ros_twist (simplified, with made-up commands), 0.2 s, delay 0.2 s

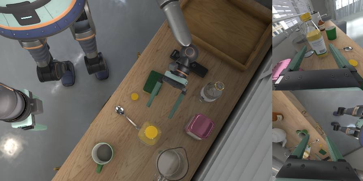R 491 39 349, -1 0 -100, -100 0 1, 59. L 512 387 132, 76 -62 -22, -65 -71 -26, 80. Camera 624 279 1039, -21 4 -98, 19 98 0

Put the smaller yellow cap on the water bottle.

right_twist: {linear: {x: 0.000, y: 0.000, z: 0.000}, angular: {x: 0.00, y: 0.00, z: 0.00}}
right_gripper: {position: 0.059}
left_twist: {linear: {x: -0.040, y: -0.046, z: 0.002}, angular: {x: 1.60, y: -0.48, z: -0.53}}
left_gripper: {position: 0.080}
